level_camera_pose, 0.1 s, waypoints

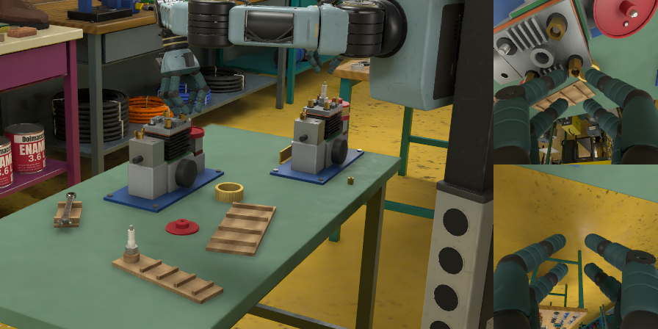R 233 429 2150, 7 96 29, -97 0 23, 19, tips 19 -18 131, 19 17 131, -19 17 131, -19 -17 131. L -121 456 1739, 19 96 -22, 76 0 65, 18, tips 19 17 131, 19 -17 131, -19 -16 131, -19 17 131. Base. Camera 648, 1 32 95, 100 -3 0
R558607787507596529403500523019t500500500i500500500m500500500r500500500 L470614685519596478576500565018t500500500i500500500m500500500r500500500 B500500500

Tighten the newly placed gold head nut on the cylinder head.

R558607787507596529403500523018i500499500r500501500 L471614687528596493523500597018i500501500
